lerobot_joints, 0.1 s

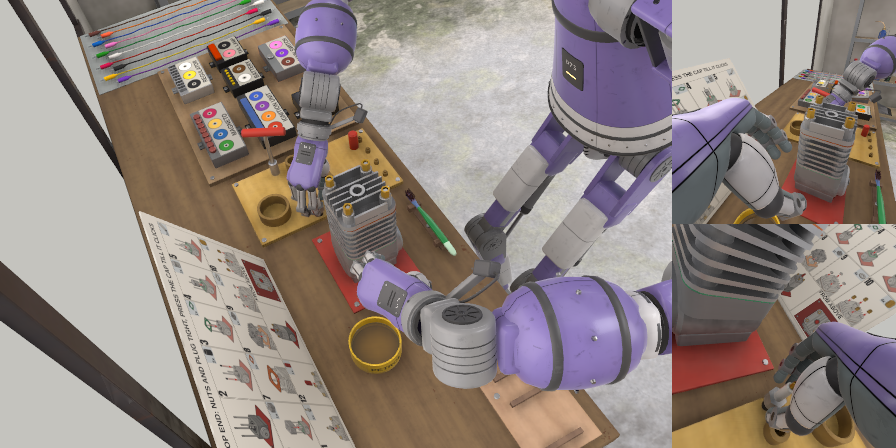R joints 89 52 -101 101 53 -28 25, 497 -140 37, 3 3 -100, 74 67 5, 28, tips 15 25 124, 23 68 126, 6 69 125, -10 40 66. L joints 77 54 -54 81 123 -71 -27, 488 178 213, -40 -48 -78, -64 76 -13, 49, tips 15 -15 124, 24 -78 126, 6 -79 125, -10 -41 66. Torso joints 466. Base. Camera 678 537 891, -18 -57 -80, -89 43 -11
{"right_j1.pos": 89.5, "right_j2.pos": 52.1, "right_j3.pos": -100.6, "right_j4.pos": 100.6, "right_j5.pos": 52.9, "right_j6.pos": -27.5, "right_j7.pos": 24.7, "right_grip.pos": 29, "right_thumb_x.pos": 15.2, "right_thumb_y.pos": 25.3, "right_thumb_z.pos": 124.4, "right_index_x.pos": 23.5, "right_index_y.pos": 68.2, "right_index_z.pos": 125.6, "right_middle_x.pos": 6.2, "right_middle_y.pos": 68.6, "right_middle_z.pos": 125.2, "right_ring_x.pos": -10.0, "right_ring_y.pos": 40.2, "right_ring_z.pos": 66.2, "left_j1.pos": 76.8, "left_j2.pos": 54.1, "left_j3.pos": -54.4, "left_j4.pos": 81.2, "left_j5.pos": 123.1, "left_j6.pos": -70.9, "left_j7.pos": -27.1, "left_grip.pos": 51, "left_thumb_x.pos": 15.3, "left_thumb_y.pos": -14.7, "left_thumb_z.pos": 124.3, "left_index_x.pos": 23.9, "left_index_y.pos": -78.4, "left_index_z.pos": 125.7, "left_middle_x.pos": 6.4, "left_middle_y.pos": -78.9, "left_middle_z.pos": 125.5, "left_ring_x.pos": -10.2, "left_ring_y.pos": -40.6, "left_ring_z.pos": 65.9, "t1.pos": 466.1, "forward.pos": 0.0, "left.pos": 0.0, "turn_left.pos": 0.0}

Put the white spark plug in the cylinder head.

{"right_j1.pos": 88.4, "right_j2.pos": 51.6, "right_j3.pos": -100.5, "right_j4.pos": 99.5, "right_j5.pos": 52.0, "right_j6.pos": -26.7, "right_j7.pos": 24.9, "right_grip.pos": 29, "right_thumb_x.pos": 15.3, "right_thumb_y.pos": 26.0, "right_thumb_z.pos": 124.6, "right_index_x.pos": 23.4, "right_index_y.pos": 68.4, "right_index_z.pos": 125.7, "right_middle_x.pos": 6.0, "right_middle_y.pos": 68.3, "right_middle_z.pos": 124.7, "right_ring_x.pos": -10.0, "right_ring_y.pos": 40.2, "right_ring_z.pos": 65.8, "left_j1.pos": 76.8, "left_j2.pos": 54.1, "left_j3.pos": -54.4, "left_j4.pos": 81.2, "left_j5.pos": 123.2, "left_j6.pos": -70.9, "left_j7.pos": -27.1, "left_grip.pos": 51, "left_thumb_x.pos": 15.3, "left_thumb_y.pos": -14.2, "left_thumb_z.pos": 124.3, "left_index_x.pos": 23.9, "left_index_y.pos": -78.4, "left_index_z.pos": 125.7, "left_middle_x.pos": 6.4, "left_middle_y.pos": -78.9, "left_middle_z.pos": 125.6, "left_ring_x.pos": -10.2, "left_ring_y.pos": -40.8, "left_ring_z.pos": 65.3, "t1.pos": 466.1, "forward.pos": -0.2, "left.pos": -0.1, "turn_left.pos": 0.0}
